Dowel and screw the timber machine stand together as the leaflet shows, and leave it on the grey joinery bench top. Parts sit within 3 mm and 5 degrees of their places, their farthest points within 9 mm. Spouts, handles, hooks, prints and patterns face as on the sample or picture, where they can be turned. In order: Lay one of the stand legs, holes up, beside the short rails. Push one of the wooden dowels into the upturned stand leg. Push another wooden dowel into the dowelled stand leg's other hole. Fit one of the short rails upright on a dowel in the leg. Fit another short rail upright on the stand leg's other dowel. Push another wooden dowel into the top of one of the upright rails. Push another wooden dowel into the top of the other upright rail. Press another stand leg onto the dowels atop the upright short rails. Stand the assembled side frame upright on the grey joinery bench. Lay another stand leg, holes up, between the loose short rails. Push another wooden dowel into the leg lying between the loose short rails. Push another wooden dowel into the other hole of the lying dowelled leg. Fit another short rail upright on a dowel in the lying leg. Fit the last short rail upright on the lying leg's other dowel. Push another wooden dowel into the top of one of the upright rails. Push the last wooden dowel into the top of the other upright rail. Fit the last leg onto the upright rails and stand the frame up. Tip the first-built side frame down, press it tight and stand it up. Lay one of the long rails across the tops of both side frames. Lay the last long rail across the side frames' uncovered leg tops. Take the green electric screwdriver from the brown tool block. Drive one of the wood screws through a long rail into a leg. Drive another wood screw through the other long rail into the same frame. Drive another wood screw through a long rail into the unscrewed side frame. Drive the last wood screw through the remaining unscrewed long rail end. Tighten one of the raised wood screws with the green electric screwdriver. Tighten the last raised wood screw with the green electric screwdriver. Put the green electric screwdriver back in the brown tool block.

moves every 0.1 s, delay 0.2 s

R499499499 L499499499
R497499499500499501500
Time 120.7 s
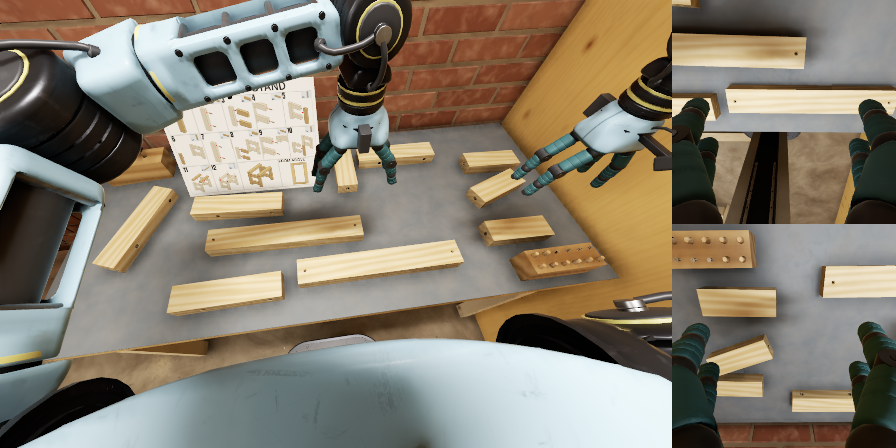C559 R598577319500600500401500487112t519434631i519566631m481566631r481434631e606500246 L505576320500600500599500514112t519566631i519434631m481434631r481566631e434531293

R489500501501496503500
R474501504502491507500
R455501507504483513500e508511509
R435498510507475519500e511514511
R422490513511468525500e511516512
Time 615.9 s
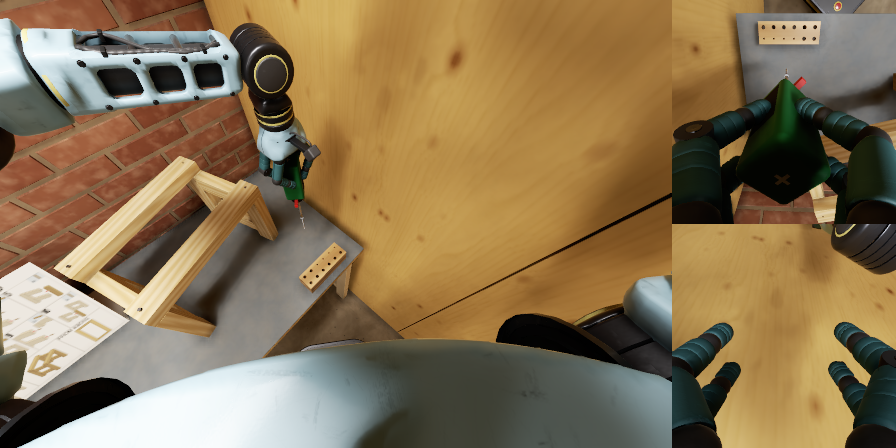C559 R500507329523590538415499553078t519453631i519547631m481547631r481453631e549484271 L470587333501600503432503427016t521515628i519483629m481484629r481517629e410523284

L461447489e476485477
L461446488e478486476
L462447487e481487477
L463447486e483488477
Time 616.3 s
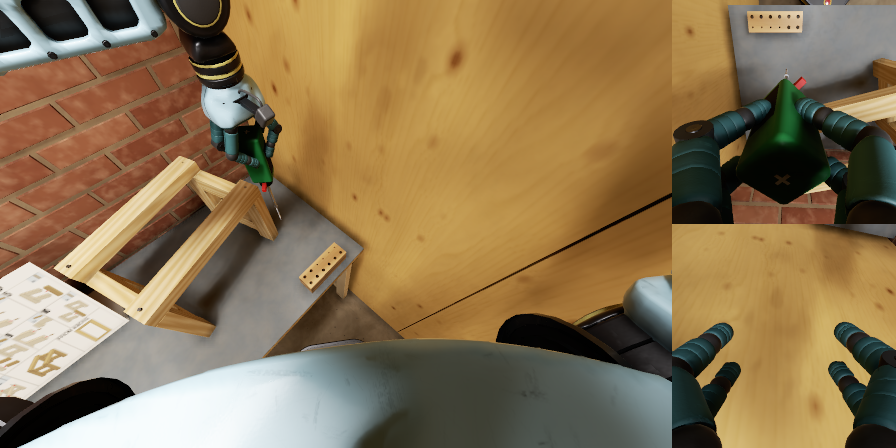C559 R500507329523590538415499553078t519453631i519547631m481547631r481453631e549484271 L457568330501600503432503426016t521515628i519483629m481484629r481517629e401517275

L465450486e486490479
L470458487e489492483
L477467488e493494487
L487480492
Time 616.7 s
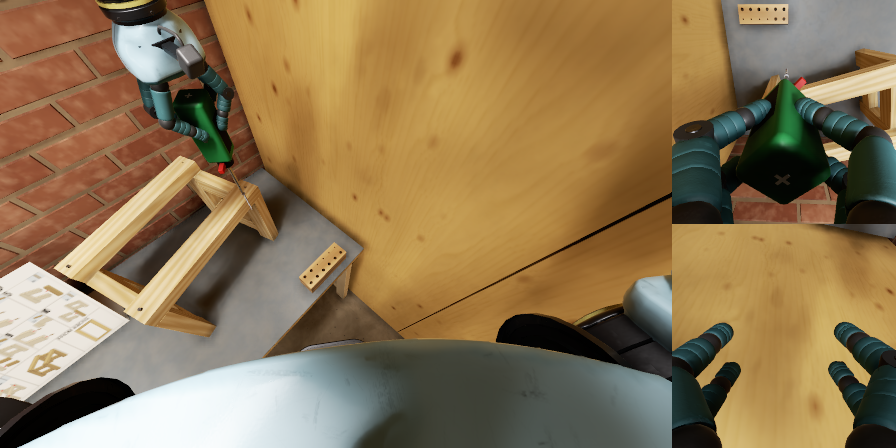C559 R500507329523590538415499553078t519453631i519547631m481547631r481453631e549484271 L444551325501600503432503427016t521515628i519483629m481484629r481517629e395513267

L495490496
hold
hold
hold
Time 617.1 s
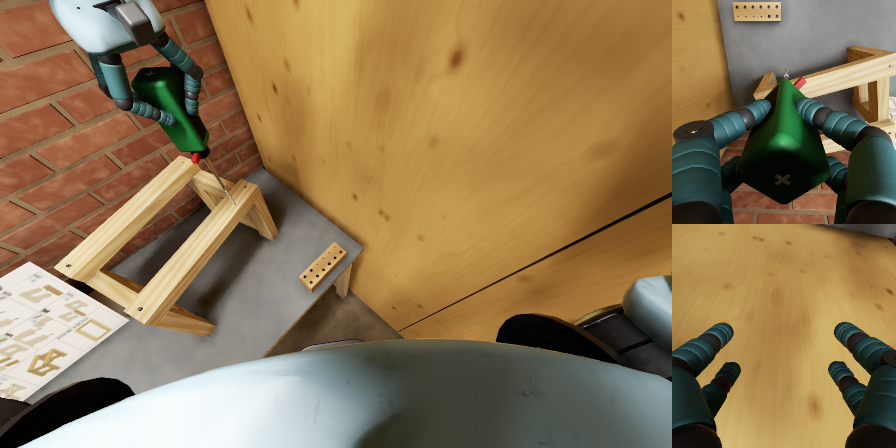C559 R500507329523590538415499553078t519453631i519547631m481547631r481453631e549485271 L441547324501600503432503426016t521515628i519483629m481484629r481517629e394512265

hold
hold
hold
L502498498
hold
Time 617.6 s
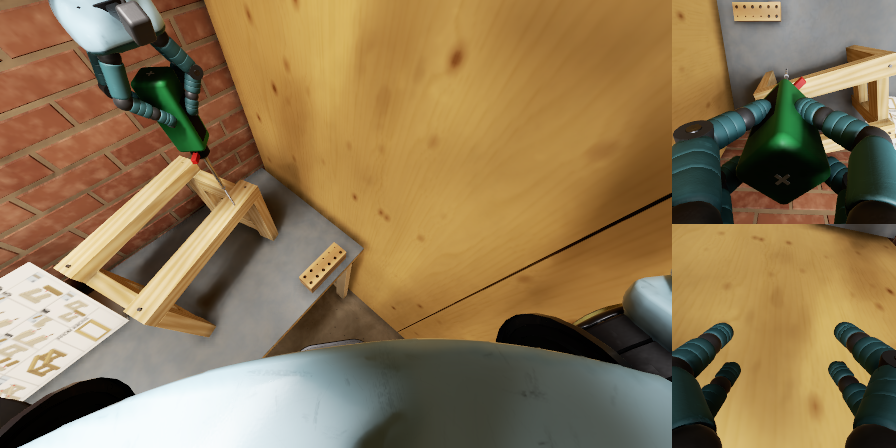C559 R500507329523590538415499553078t519453631i519547631m481547631r481453631e549484271 L441547324501600503432502426016t521515628i519483629m481484629r481517629e394512265

hold
B503502500
B511510500
L501499499 B522520501
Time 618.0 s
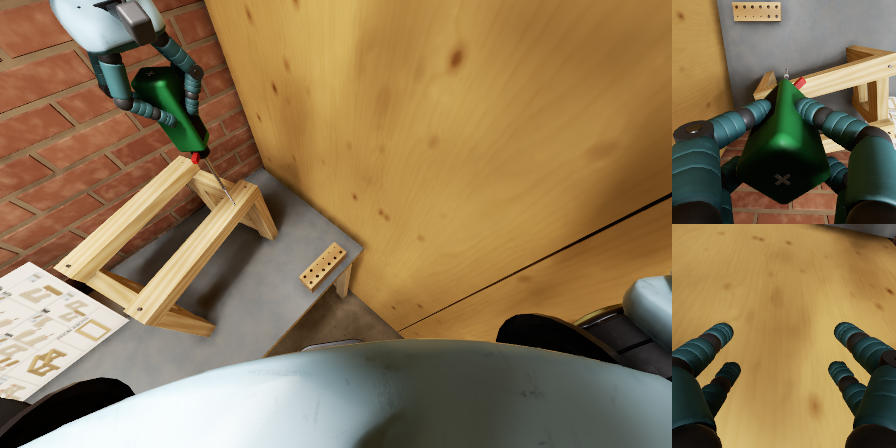C559 R500507329523590538415499553078t519453631i519547631m481547631r481453631e549485271 L441547324501600503432502426016t521515628i519483629m481484629r481517629e394512265

B533529501
Lt497466476i501549453m501549451r501451454 B540535501
B544539501
B544539501
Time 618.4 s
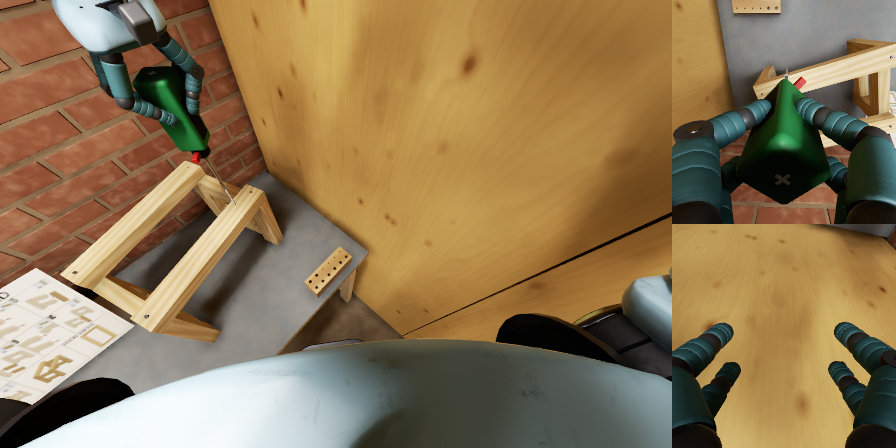C559 R499507330522590539415498553078t519453631i519547631m481547631r481453631e544485275 L440546324500600503432502426016t521515628i519483629m481484629r481517629e389513269

B540536501
B533529501
B523520500
B511509500
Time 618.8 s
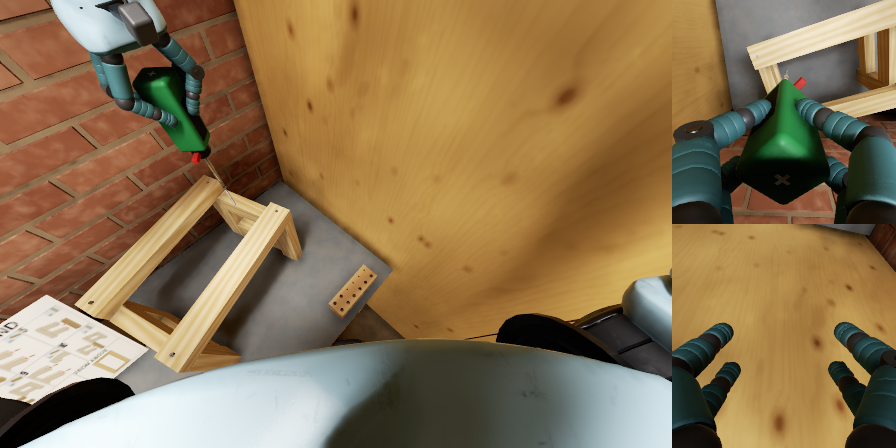C560 R500508329523590538415500553078t519453631i519547631m481547631r481453631e550484270 L441547323501600502432502426016t520515628i519483629m481483629r481517629e394512264

hold
hold
hold
hold
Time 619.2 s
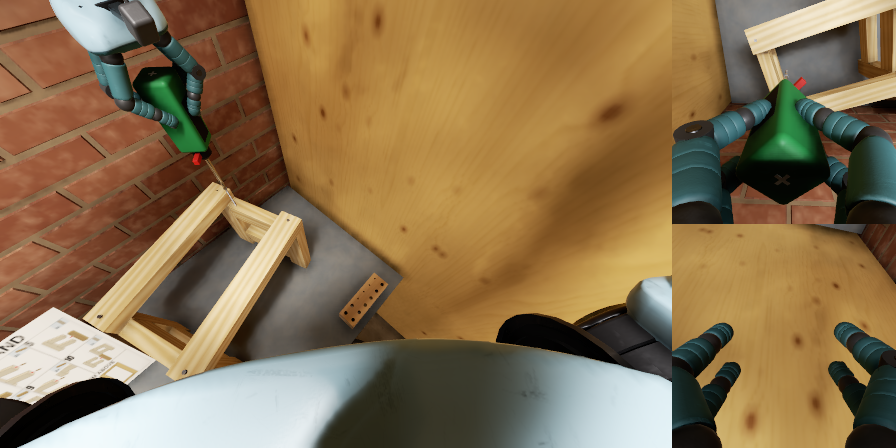C559 R501507328523590538415499553078t519453631i519547631m481547631r481453631e551484269 L442546323501600503432502427016t520515628i519483629m481483629r481517629e395512264

hold
hold
hold
hold
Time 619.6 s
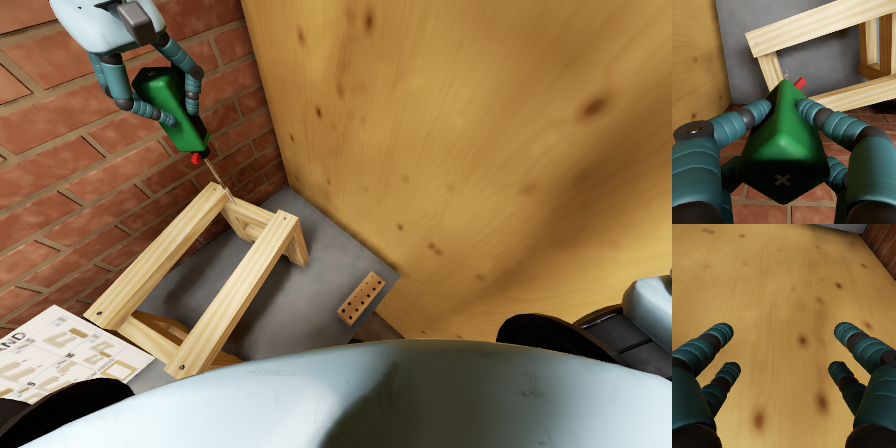C559 R500507329523590538415499553078t519453631i519547631m481547631r481453631e549485271 L441547324501600503432502426016t520515628i519483629m481483629r481517629e394512265

hold
hold
hold
hold
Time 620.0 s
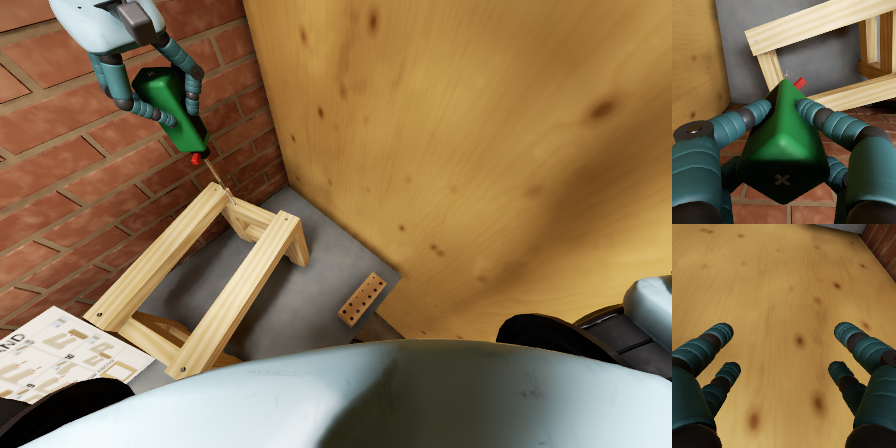C559 R500507329523590538415499553078t519453631i519547631m481547631r481453631e550484270 L441547323501600503432503426016t520515628i519483629m481483629r481517629e394512265

L493504507
L486509515501501500500
L477514524503502499500
L471518531504502499500
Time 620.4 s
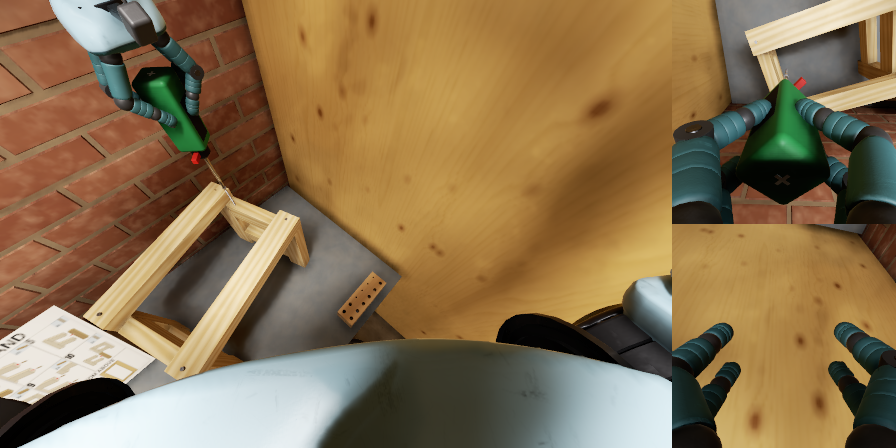C559 R500507329523590538415499553078t519453631i519547631m481547631r481453631e549485271 L440547325501600503432503427016t520515628i519483629m481483629r481517629e394513266

L466521536505502499500
L463522538504502499500e500513509
L462523539502501500500e506512515
L463523539499499501500e513511520
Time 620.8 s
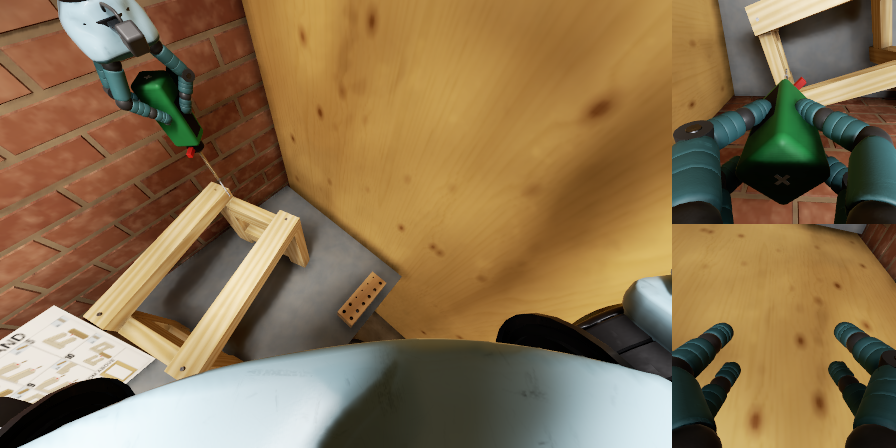C559 R500507329523590538415499553078t519453631i519547631m481547631r481453631e549485271 L429554336502600507431506428016t520515628i519483629m481483629r481517629e392518268

L465523538498498502500e519512525
L468524535497498502500e523513527
L475522528498498502500
L482519519
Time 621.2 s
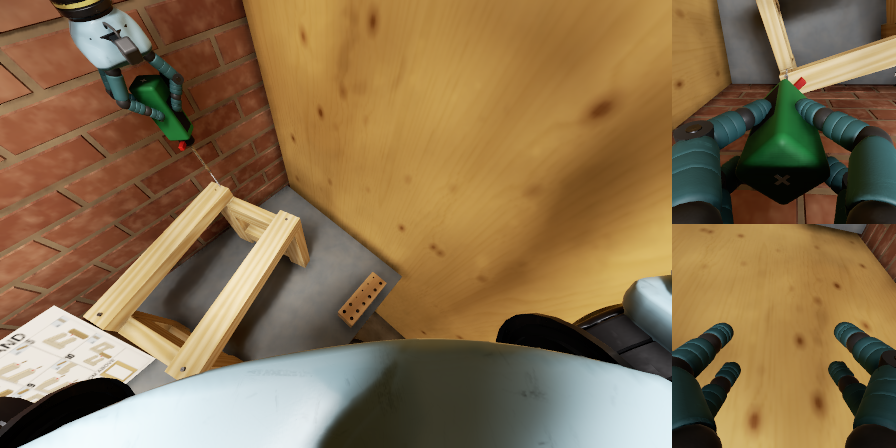C559 R500507329523590538415499553078t519453631i519547631m481547631r481453631e550484271 L416563350502600505431505428016t520515628i519483629m481483629r481517629e398523275

L491512509500499502500
hold
hold
L502498498
